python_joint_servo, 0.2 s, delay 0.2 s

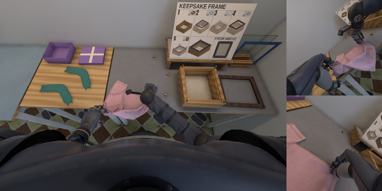R joints 6 7 -48 99 -23 -79 62, 427 -28 808, 0 0 -100, 98 -21 0, 0, tips 14 40 126, 21 53 126, 4 52 127, -12 47 121, -28 49 109. L joints -54 51 -20 139 -51 -37 78, 254 211 903, 34 -7 -94, -92 19 -34, 41, tips 16 -19 125, 21 -75 126, 4 -75 126, -13 -75 122, -28 -77 109. Torso joints 811. Base. Head 0 66. Camera 110 0 1499, 41 0 -91, 0 -100 0
right.servo_j([0.099, 0.128, -0.839, 1.725, -0.408, -1.381, 1.089])
right.gripper.move(0.000)
right.move_thumb(0.014, 0.040, 0.126)
right.move_index(0.021, 0.053, 0.126)
right.move_middle(0.004, 0.052, 0.127)
right.move_ring(-0.012, 0.047, 0.121)
right.move_little(-0.028, 0.049, 0.109)
left.servo_j([-0.943, 0.891, -0.344, 2.419, -0.884, -0.639, 1.358])
left.gripper.move(0.041)
left.move_thumb(0.016, -0.019, 0.125)
left.move_index(0.021, -0.075, 0.126)
left.move_middle(0.004, -0.075, 0.126)
left.move_ring(-0.013, -0.075, 0.122)
left.move_little(-0.028, -0.077, 0.109)
torso.move(0.811)
base.move(0.000, 0.000, 0.000)
head.move(-0.001, 1.151)

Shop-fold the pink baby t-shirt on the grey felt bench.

right.servo_j([0.102, 0.128, -0.836, 1.721, -0.403, -1.378, 1.087])
right.move_thumb(0.016, 0.060, 0.119)
right.move_index(0.020, 0.043, 0.122)
right.move_middle(0.005, 0.045, 0.124)
right.move_little(-0.028, 0.050, 0.109)
left.servo_j([-0.938, 0.886, -0.349, 2.416, -0.884, -0.639, 1.355])
left.gripper.move(0.040)
left.move_index(0.021, -0.074, 0.125)
left.move_middle(0.004, -0.074, 0.125)
left.move_little(-0.028, -0.076, 0.109)
head.move(0.001, 1.150)
